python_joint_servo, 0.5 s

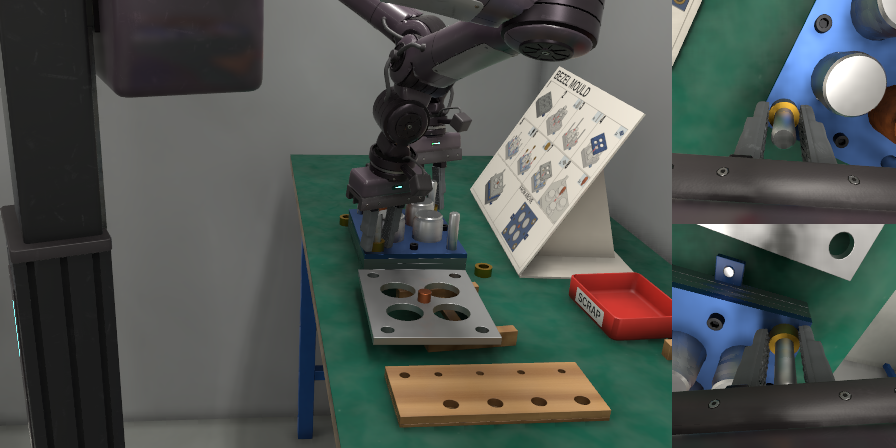R joints 79 27 -110 110 -58 -15 76, 349 -18 54, -1 20 -98, -100 -4 0, 26. L joints 88 26 -118 82 -51 8 60, 518 96 55, 1 -20 -98, -100 -3 0, 26. Torso joints 771. Base. Camera -191 -940 488, 42 83 -36, 90 -44 4
right.servo_j([1.382, 0.464, -1.927, 1.919, -1.005, -0.269, 1.331])
right.gripper.move(0.026)
left.servo_j([1.536, 0.459, -2.058, 1.436, -0.893, 0.133, 1.041])
left.gripper.move(0.026)
torso.move(0.771)
base.move(0.000, 0.000, 0.000)

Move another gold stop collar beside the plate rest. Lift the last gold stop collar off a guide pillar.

right.servo_j([1.466, 0.490, -1.864, 2.011, -1.096, -0.207, 1.419])
right.gripper.move(0.023)
left.servo_j([1.587, 0.488, -2.032, 1.491, -0.942, 0.143, 1.062])
left.gripper.move(0.023)
